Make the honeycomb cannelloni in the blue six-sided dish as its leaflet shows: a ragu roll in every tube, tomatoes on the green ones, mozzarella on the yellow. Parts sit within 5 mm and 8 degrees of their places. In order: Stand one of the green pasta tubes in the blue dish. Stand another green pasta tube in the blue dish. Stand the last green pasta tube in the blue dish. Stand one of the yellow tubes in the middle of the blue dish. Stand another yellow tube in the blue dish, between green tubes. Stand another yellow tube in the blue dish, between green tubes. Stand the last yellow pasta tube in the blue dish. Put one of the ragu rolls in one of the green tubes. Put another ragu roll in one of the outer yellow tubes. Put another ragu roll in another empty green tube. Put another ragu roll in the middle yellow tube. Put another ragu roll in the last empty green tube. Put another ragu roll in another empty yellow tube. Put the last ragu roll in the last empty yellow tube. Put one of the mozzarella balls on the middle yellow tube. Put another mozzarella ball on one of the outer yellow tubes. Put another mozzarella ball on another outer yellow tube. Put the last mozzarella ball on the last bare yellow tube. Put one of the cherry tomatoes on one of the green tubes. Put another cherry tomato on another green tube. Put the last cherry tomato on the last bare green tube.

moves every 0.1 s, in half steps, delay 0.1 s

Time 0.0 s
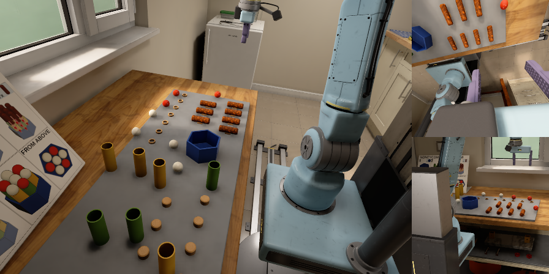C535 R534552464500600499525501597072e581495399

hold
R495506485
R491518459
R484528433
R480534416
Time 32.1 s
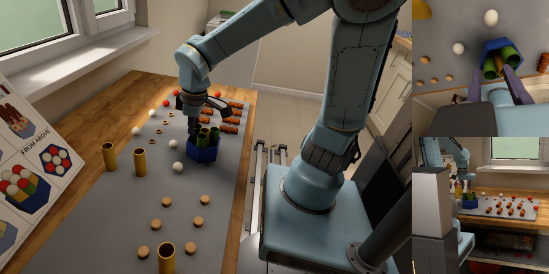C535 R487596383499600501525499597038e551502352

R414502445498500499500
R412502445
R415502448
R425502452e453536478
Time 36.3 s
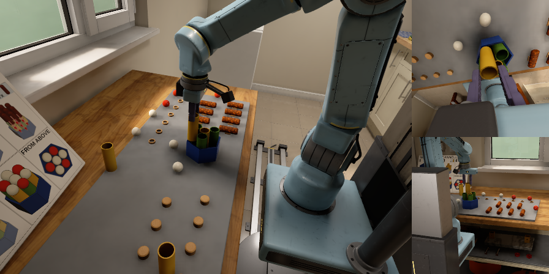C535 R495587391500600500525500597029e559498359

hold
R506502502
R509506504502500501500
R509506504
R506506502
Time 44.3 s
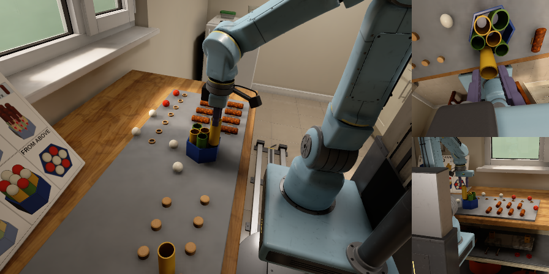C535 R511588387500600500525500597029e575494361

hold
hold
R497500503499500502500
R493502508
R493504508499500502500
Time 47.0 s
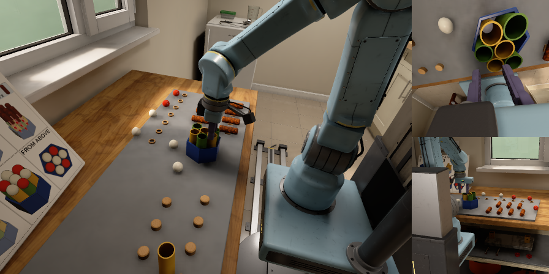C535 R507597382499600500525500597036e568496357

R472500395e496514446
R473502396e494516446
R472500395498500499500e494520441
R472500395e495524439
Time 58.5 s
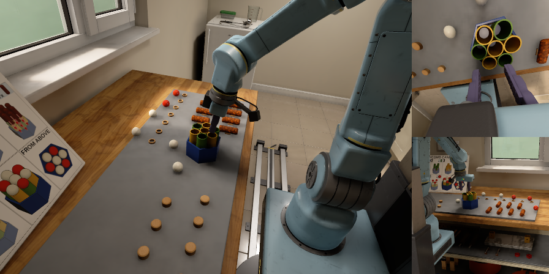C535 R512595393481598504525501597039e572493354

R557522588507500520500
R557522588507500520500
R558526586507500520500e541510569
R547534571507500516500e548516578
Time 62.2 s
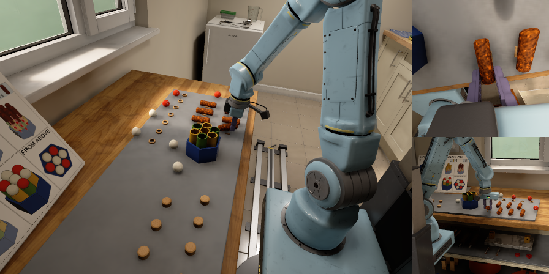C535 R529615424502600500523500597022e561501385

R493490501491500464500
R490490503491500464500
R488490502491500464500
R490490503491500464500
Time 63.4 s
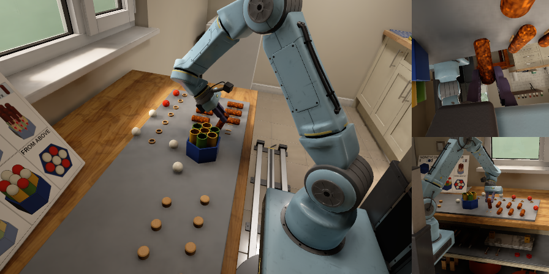C535 R522603425571568484523499597022e533515392

R481428436498486480500
R476440421495482474500e488484450
R477452415496480472500e482492454
R475460418496480472500
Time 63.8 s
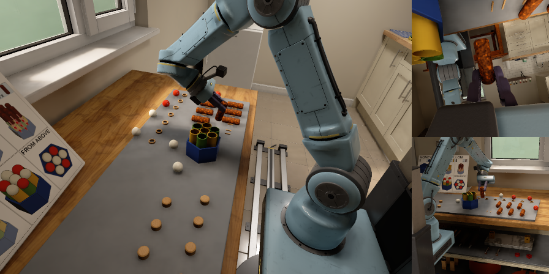C535 R518588411583556492511498599022e531511381

R479468431496484477500
R487490453497490486500
R495508476499494493500
R497510492500498496500
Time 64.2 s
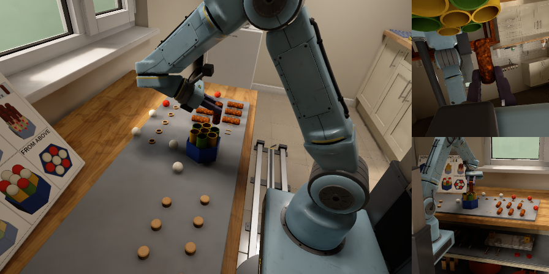C535 R514584398590544500500499600022e527511375

R499504497
hold
hold
hold
R498506499
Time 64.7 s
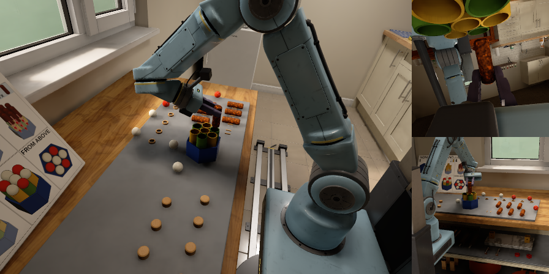C535 R513585397591542500500499600022e526511375

R496514498
R498518499498500499500
R500522500
R500530500
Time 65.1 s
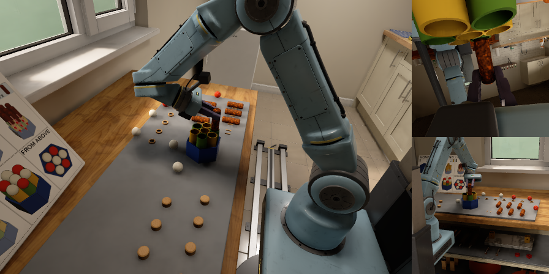C535 R513588397591542500500500600022e524513376

R500534500
R500524500
R500512500
R500514500
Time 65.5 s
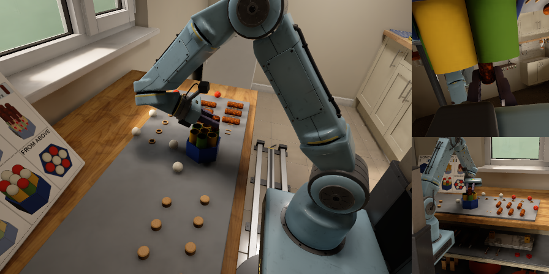C535 R513594397591542500500500600022e522515378

R500520500
R500516500
R500510500
hold
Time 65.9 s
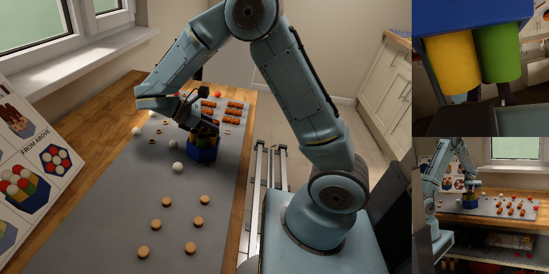C535 R513597397591542500500500600022e521517379

hold
hold
R500500500500500500507
hold
hold
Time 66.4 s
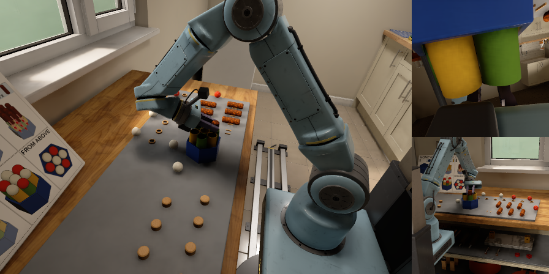C535 R513597397591542500500500600029e521517379

hold
R499484497502500505500
R499458497503500514500
R501436498504502523500
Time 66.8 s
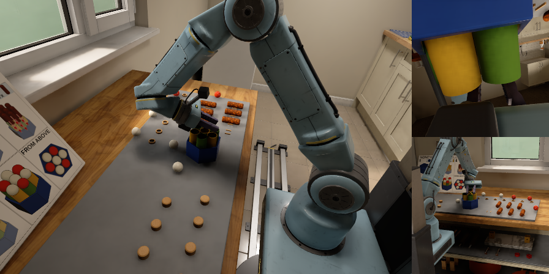C535 R513595397589545501500499600029e524514377

R500422504504504532500
R503430514504506536500
R512456529504506538500
R518484540504504538500
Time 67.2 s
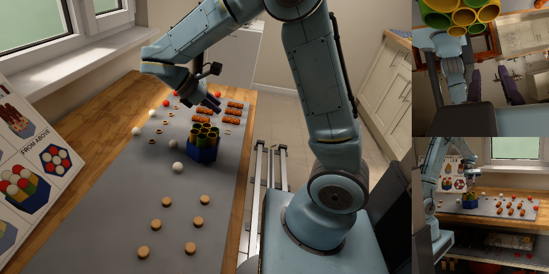C535 R514580399576565500504496600029e541503371

R523500550504504538500
R527512556506506539509
R527522561506506537500
R530528564504504536500
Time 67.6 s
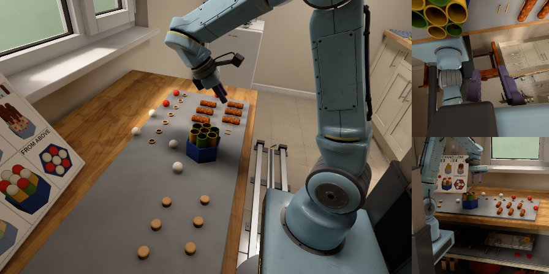C535 R519581410553585500509495599036e552499371

R530534569504504538500
R532536569506506539500
R533536568506504539500
R530536569506504539500
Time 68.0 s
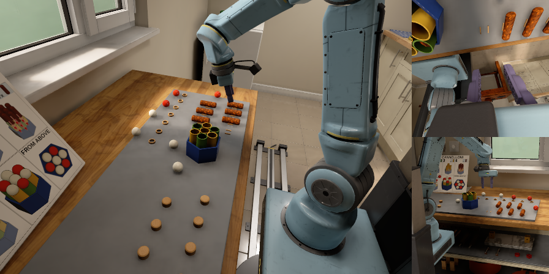C535 R526588425527596501514495599038e560498373

R532534569506506537500
R532534569506506537500
R532534569506504539500
R529536566506504539500
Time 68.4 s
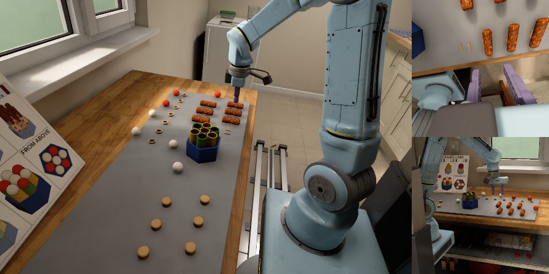C535 R532596441499600505519496598038e565499380

R527538561506504539500e542516556
R521542550504504536500
R513542531503504534500
R504538517503504529500
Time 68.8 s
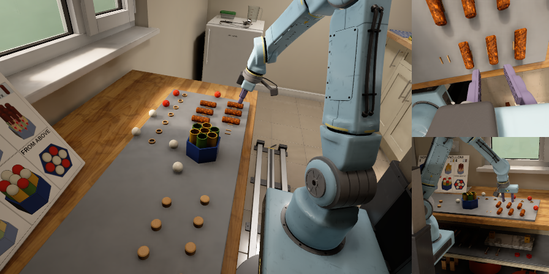C535 R538604453471595509524498597038e574502391

R500530506502502520500
R496518498502500512500
hold
R500502500
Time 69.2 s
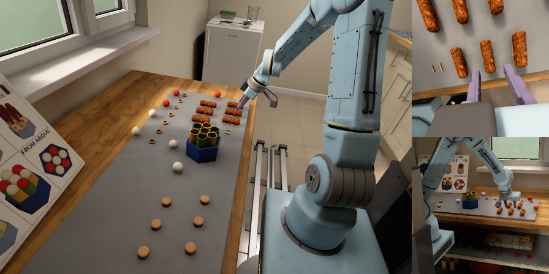C535 R538610454459591511525500597038e579504396

hold
R500500500
hold
hold
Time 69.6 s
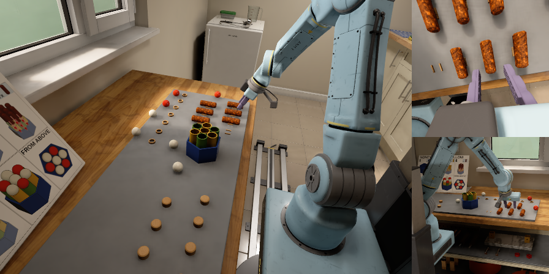C535 R538610454459591511525500597038e579504396

hold
R499516502500498500500
R497530503
R497536503500498500500
R499534502
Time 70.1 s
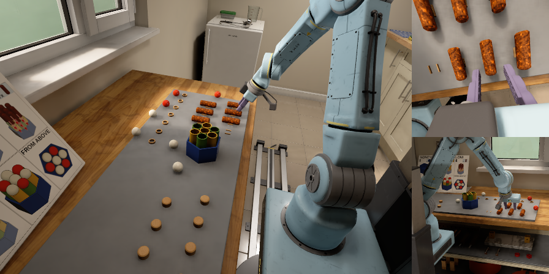C535 R537614455459591510524500597038e580507400

R501528503
R501520503
R500512504
R500506504
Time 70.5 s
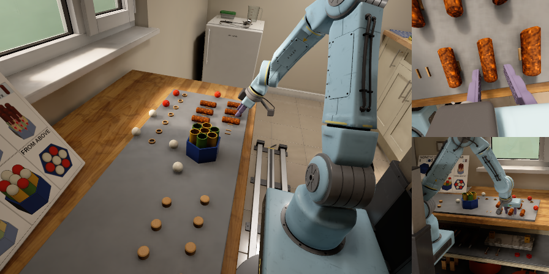C535 R537620455459591510523500597038e581510404

R500500504
hold
R500500500500500500484
hold
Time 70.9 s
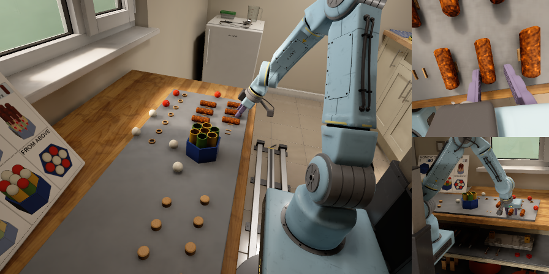C535 R537620456459591510524499597038e581510405

hold
hold
hold
hold
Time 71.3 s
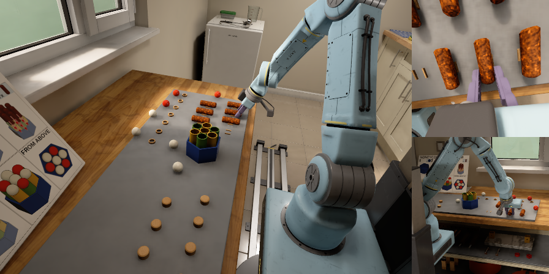C535 R537620456459591511524499597023e581510405

R500498500498500495500
R500494500497500486500
R498488499495500476500
R498486499491500468500
